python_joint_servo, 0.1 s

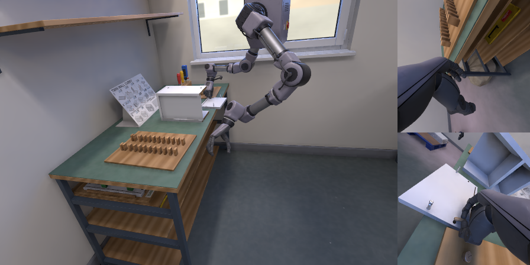R joints 21 5 70 42 -92 -92, 482 -208 813, 0 0 -100, -2 100 0, 0, tips 15 37 107, 21 53 109, 5 44 69, -11 40 61, -27 37 55. L joints -52 24 105 -39 -55 60, 108 502 816, -31 47 -83, -88 -48 6, 65, tips 15 -6 124, 24 -87 125, 5 -87 125, -14 -86 122, -36 -87 109. Torso joints 559. Base. Camera -267 1323 1417, 45 -76 -47, -88 -45 -11
right.servo_j([0.366, 0.083, 1.216, 0.724, -1.609, -1.607])
right.gripper.move(0.000)
right.move_thumb(0.015, 0.037, 0.107)
right.move_index(0.021, 0.053, 0.109)
right.move_middle(0.005, 0.044, 0.069)
right.move_ring(-0.011, 0.040, 0.061)
right.move_little(-0.027, 0.037, 0.055)
left.servo_j([-0.909, 0.423, 1.830, -0.683, -0.952, 1.052])
left.gripper.move(0.065)
left.move_thumb(0.015, -0.006, 0.124)
left.move_index(0.024, -0.087, 0.125)
left.move_middle(0.005, -0.087, 0.125)
left.move_ring(-0.014, -0.086, 0.122)
left.move_little(-0.036, -0.087, 0.109)
torso.move(0.559)
base.move(0.000, 0.000, 0.000)

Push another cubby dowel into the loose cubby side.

right.servo_j([0.363, 0.083, 1.229, 0.724, -1.617, -1.599])
right.move_thumb(0.017, 0.044, 0.104)
right.move_index(0.020, 0.047, 0.105)
right.move_middle(0.005, 0.044, 0.065)
right.move_ring(-0.011, 0.040, 0.058)
right.move_little(-0.027, 0.037, 0.054)
left.servo_j([-0.909, 0.423, 1.830, -0.684, -0.952, 1.053])
left.move_thumb(0.015, -0.007, 0.124)
left.move_ring(-0.014, -0.087, 0.122)
left.move_little(-0.037, -0.087, 0.109)
